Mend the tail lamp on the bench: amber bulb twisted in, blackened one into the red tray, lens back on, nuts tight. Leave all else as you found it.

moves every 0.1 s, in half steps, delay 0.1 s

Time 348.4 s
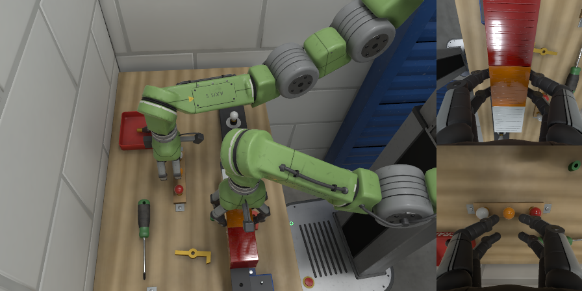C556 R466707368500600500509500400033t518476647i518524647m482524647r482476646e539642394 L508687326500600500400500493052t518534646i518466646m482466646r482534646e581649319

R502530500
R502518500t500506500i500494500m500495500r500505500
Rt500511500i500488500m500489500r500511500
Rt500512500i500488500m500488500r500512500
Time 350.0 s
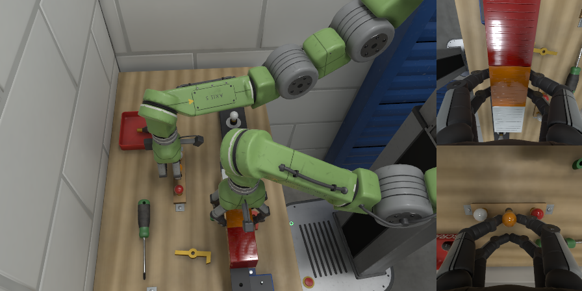C556 R465707368500600500509500400018t518484646i518517646m482506642r482494642e539642394 L508688327500600500400500493052t518534646i518466646m482466646r482534646e581649319

R556442534
R577472548500498498500
R590494555
R592500559502498498500
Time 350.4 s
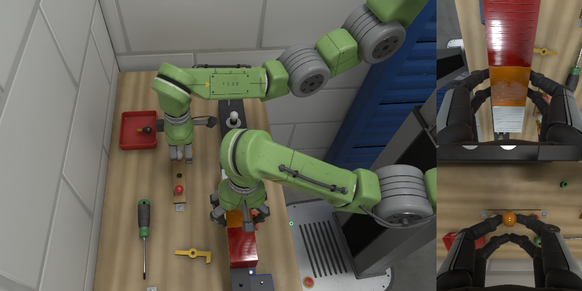C556 R475696374499600499510499400018t518484646i518517646m482506642r482494642e549646398 L508688326500600500400500493052t518534646i518466646m482466646r482534646e581649319

R592500559502498498500
R594502559e588512534 Le496502500
R588504554502498498500
R581508548
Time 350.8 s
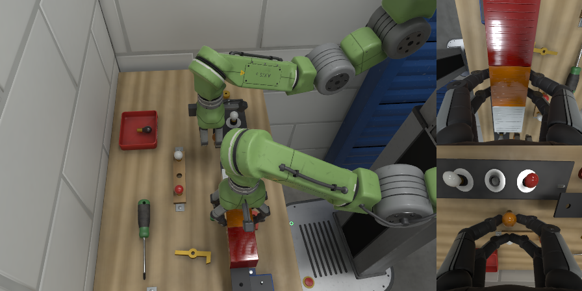C556 R494695386499600499511500401018t518484646i518517646m482506642r482494642e567651406 L508688327500600500400500493052t518534646i518466646m482466646r482534646e581649319

R560516536
R533524520
R513524509
R504512502500500498500
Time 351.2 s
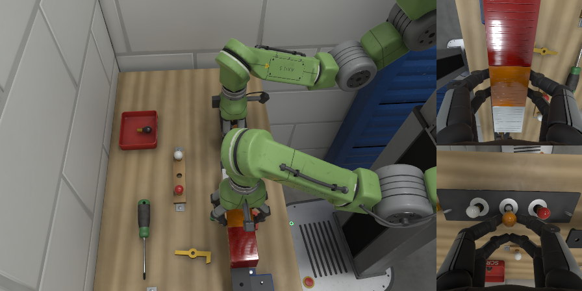C556 R506698394499600500512500401018t518484646i518517646m482506642r482494642e580654410 L509687327500600500400500493052t518534646i518466646m482466646r482534646e581649319

R502502500
hold
hold
hold
